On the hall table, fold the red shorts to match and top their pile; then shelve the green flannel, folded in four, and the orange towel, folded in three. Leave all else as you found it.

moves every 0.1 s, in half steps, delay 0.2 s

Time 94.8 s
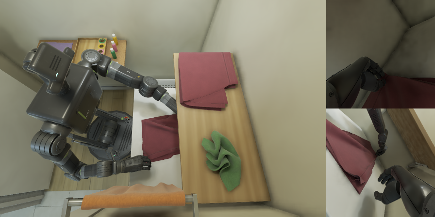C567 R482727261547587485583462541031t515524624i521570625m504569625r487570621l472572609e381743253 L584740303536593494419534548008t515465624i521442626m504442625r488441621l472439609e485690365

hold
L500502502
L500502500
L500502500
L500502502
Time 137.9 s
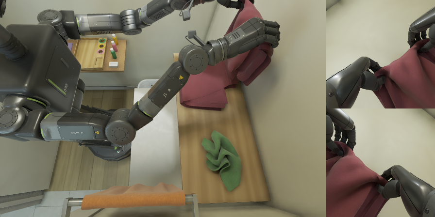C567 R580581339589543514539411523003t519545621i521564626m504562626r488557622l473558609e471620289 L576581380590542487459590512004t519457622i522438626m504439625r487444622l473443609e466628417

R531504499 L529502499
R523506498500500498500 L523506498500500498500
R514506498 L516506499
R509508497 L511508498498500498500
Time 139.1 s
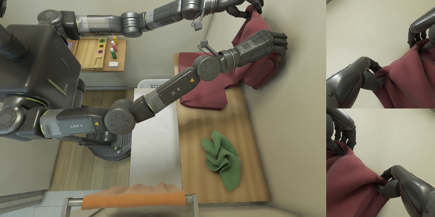C567 R589590339590541514537410523003t519545621i520564626m504562626r488557622l473558609e470619293 L584589380590541487461591512004t519457622i522438626m504439625r487444622l473443609e467631413

R468524497500500498500e498542477 L470522499501500496500
R470522497500500498500 L472524499
R472524498 L472526498
R472528496500500498500 L472526498
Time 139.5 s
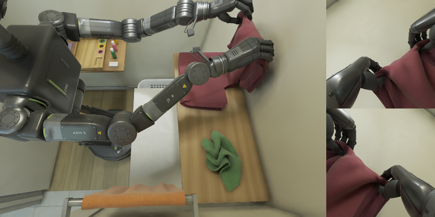C567 R583595339591540514537410523003t519545621i521564626m504562626r488557622l473558609e470629286 L579595380591539487462592512004t519457622i522438626m504439625r487444622l473443609e465640415

R472526498 L472526498500500498500
R474524498500500498500 L472524499
R476522496 L474524498
R478518497500500498500 L480518499500500498500
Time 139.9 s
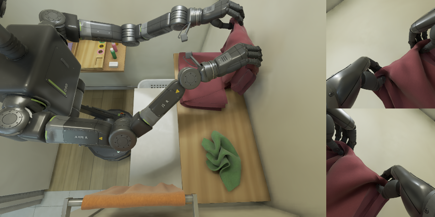C567 R577601339591539514536409523003t519545621i520564626m504562626r488557622l473558609e468640282 L573601380592538487463592512004t519457622i522438626m504439625r487444622l473443609e461650417

R482514497 L484514499
R488510498 L488508500
hold
L496500499
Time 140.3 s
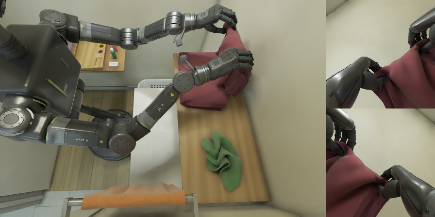C567 R574605338591538514535409522003t519545621i521564626m504562626r488557622l473558609e467644281 L570605380592537487464593512004t519457622i522438626m504439625r487444622l473443609e459654417

L496498499
hold
hold
hold
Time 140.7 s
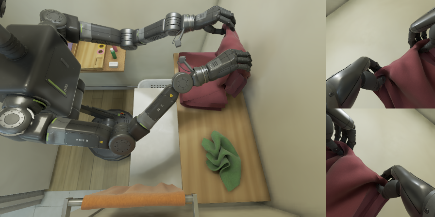C567 R574606338591538514535409522003t519545621i521564626m504562626r488557622l473558609e467645281 L569606380592537487464593512004t519457622i522438626m504439625r487444622l473443609e458655417

R494498499 L496496499
R490498498 L492496499
R486500498 L486498500
R478498498500500498500 L478500498500500498500
R472502498 L472502498
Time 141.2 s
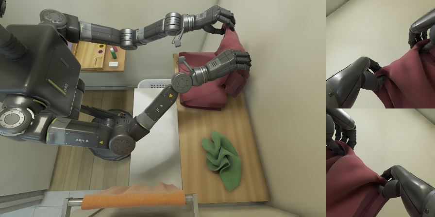C567 R572606338591538514535409523003t519545621i521564626m504562626r488557622l473558609e466646280 L568606380592537487464593512004t519457622i522438626m504439625r487444622l473443609e458656418

R466504497498500498500 L466504499500500498500e486520512
R464506498 L464506498e484522514
R462508498500500498500 L462508498500500498500e482524511
R462510498501500496500 L464508498501500496500
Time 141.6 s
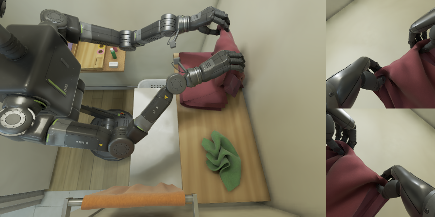C567 R568607338592537514534409523003t519545621i521564626m504562626r488557622l473558609e465649278 L563607379592536487465593512004t519457622i522438626m504439625r487444622l473443609e456659419

R464510498 L464510498
R464512498 L464512498498500498500
R466512499500500498500 L466512499498500498500
R466512497 L466514499500500498500
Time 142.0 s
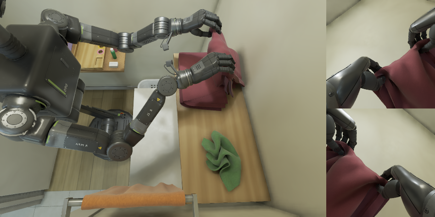C567 R561610338592536514532408523003t519545621i521564626m504562626r488557622l473558609e463654276 L556609379593535487466593512004t519457622i522438626m504439625r487444622l473443609e452664421

R466514497501500496500 L466514499501500496500
R468516497 L468514499
R468520499501500496500e484524487 L468518499501500496500
R468520499e484524487 L470520499
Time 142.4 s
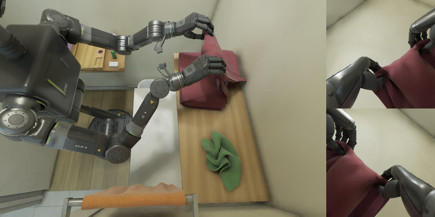C567 R554613338593534514530408523003t519545621i521564626m504562626r488557622l473558609e459660274 L550613379593533487468594512004t519457622i522438626m504439625r487444622l473443609e448670421

R470524497498500498500 L470522499501500496500
R470524497500500498500 L470524499
R472524498501500496500 L470524497
R472526498501500496500 L472526499501500496500
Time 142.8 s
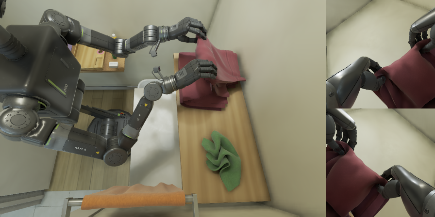C567 R548618338594532514529407523003t519545621i521564626m504562626r488557622l473558609e455666271 L544618379594531487470595512004t519457622i522438626m504439625r487444622l472443609e442677422

R474526498 L474526500
R474526498501500496500 L476526500499500496500
R476526498 L476526498
R476528498501500496500 L476528498500500498500
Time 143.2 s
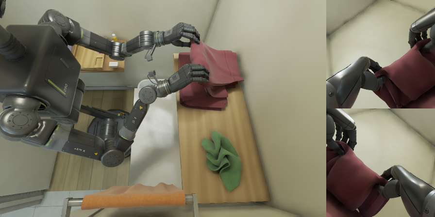C567 R543624338594530514527406523003t519545621i521564626m504562626r488557622l473558609e450673271 L539623379595529487472595512004t519457622i523438626m504439625r487444622l472443609e435683421

R478528498 L476528498501500496500
R478530498499500496500 L478530500
R480530499 L480532499
R482532497 L482532499500500498500
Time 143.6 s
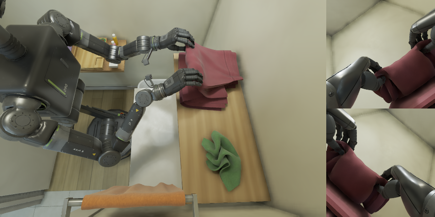C567 R539629338595529514525406523003t519545621i521564626m504562626r488557622l473558609e446677271 L535629379595527487474596512004t519457622i523438626m504439625r487444622l473443609e430687420

R484530497500500498500 L484530499
R486532498 L486530500500500498500
R488530498e477518502 L488528500
R492526499e482514501 L490526498
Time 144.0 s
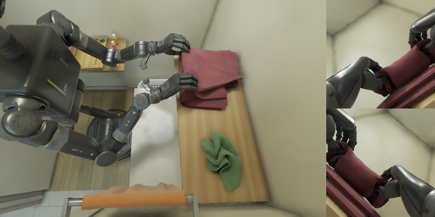C567 R536636337595527514523406523003t519545621i521564626m504562626r488557622l473558609e440683272 L532636379596526487475596512004t519457622i523438626m504439625r487444622l472443609e424691418

R494518499e485510504 L494518499
R496512499e489508506 L496514499
R496506499e493504503
Re498502502
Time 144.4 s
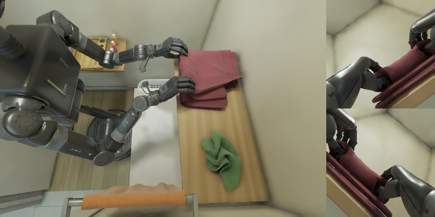C567 R535641337595527514523406523003t519545621i521564626m504562626r488557622l473558609e436686272 L530641379596526487475596512004t519457622i523438626m504439625r487444622l473443609e419694416

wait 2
R496496499t499512494i500485495m501495497r499500500l500501500 L496496499t499485493i498514495m500505497r500499500l500498500
R494492499t498498500i500494498m500501499r499507500l499507500 L492494501t498499499i498505498m500498499r500493500l499492501
R494492499t497482503i500504499m500508500r500509499l500511500 L492492501t497515502i499494499m500491500r500488500l500486500
R494492499t496477503i500508499m500510500r501513499l499513500 Lt497521502i499490499m500490500r500485500l500490500
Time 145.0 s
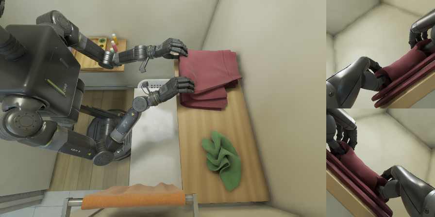C567 R534642337595527514523406523003t519545621i521564626m504562626r488557622l473558609e435687273 L530641379596526487475596512004t519457622i522438626m504439625r487444622l473443609e418694415

R496492499t497478502i500510500m500509500r500510500l501510500 L498492500t497521502i500489500m500491501r500490500l501491499
R498492500t499488500i500506500m500504500l500506500 L498492498t499512500i500494500m500496500r500494500l500494500
R498492500t500497500 L498492498t500503500l500495500
R498494500r500501500 L498494500
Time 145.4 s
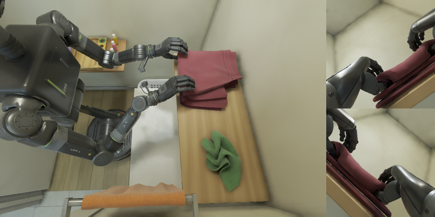C567 R534641337595527514523406523032t515524624i521571625m504571625r488570621l472572610e435686272 L530640379596526487475596512032t515476624i521429625m504429625r487429622l472430609e418694416

R498494500 L498494500
R496494499 L496492499
R492494499i500499500 L490494498
R484496497 L484496499
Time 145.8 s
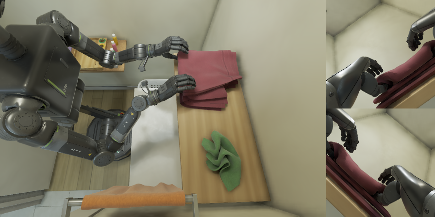C567 R534640337595527514523406523037t515521624i521573625m504572625r487573622l472574609e436686272 L530639379596526487475596512037t515479624i521427625m504428625r487427622l472425609e419693416

R478498497 L480498501
R472498496 L473498502
R470498495 L469498501
R466498497 L465498502
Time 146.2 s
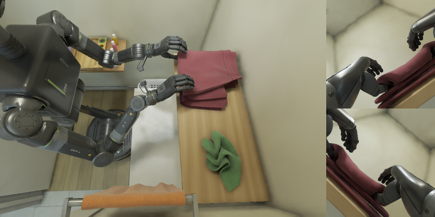C567 R532639337595527514523406523037t515521624i521572625m504572625r487573622l472574609e435686271 L528639379596526487475596512037t515479624i521427625m504428625r487427622l472425609e418694417

R462498496 L463498502
R458498495e482508485 L459498502
R459498493e482506483 L457498501
R461498494e482508485 L459498502
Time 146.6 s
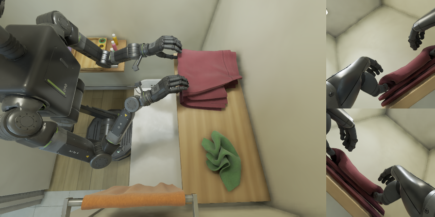C567 R524639336595527514523406523036t515521624i521572625m504572625r487573622l472574609e431688268 L520639379596526487475596512037t515479624i521427625m504428625r487427622l472425609e411696418

R461496494e482508489 L461496502
R462498496e481508491 L463498502
R470500497e483506493 L469498503
R476500496e487504494 L475500502
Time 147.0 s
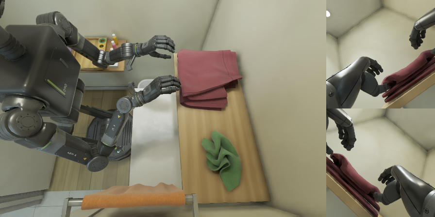C567 R516639335595527514523406523036t515521624i521572625m504572625r487573622l472574609e427690266 L512639380596526487476596512037t515479624i521427625m504428625r487427622l472425609e406697420

R486500498 L486498500
hold
hold
hold
